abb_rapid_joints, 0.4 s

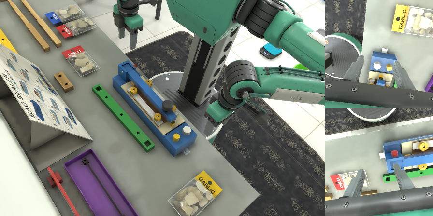R joints 92 31 -79 123 97 -99 101, 426 -71 188, 0 0 -100, 13 99 0, 60. L joints 113 72 -103 117 101 -95 -53, 482 379 197, -1 0 -100, 99 -13 -1, 60. Torso joints 536. Base. Camera 966 497 854, -50 -33 -80, -68 72 13
T_ROB_R: MoveAbsJ [91.5,30.8,-78.7,123.4,97.5,-99.2,100.9], vmax, fine, tool0;
T_ROB_R: g_MoveTo 59.9;
T_ROB_L: MoveAbsJ [113.2,71.6,-103.3,117.0,100.6,-94.6,-52.6], vmax, fine, tool0;
T_ROB_L: g_MoveTo 60.2;
Set_torso [535.9];
Set_base [0.0,0.0,0.0];

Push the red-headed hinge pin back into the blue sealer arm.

T_ROB_R: MoveAbsJ [91.9,41.6,-76.6,127.1,100.0,-100.8,94.2], vmax, fine, tool0;
T_ROB_L: MoveAbsJ [113.1,71.7,-103.3,116.9,100.5,-94.6,-52.7], vmax, fine, tool0;
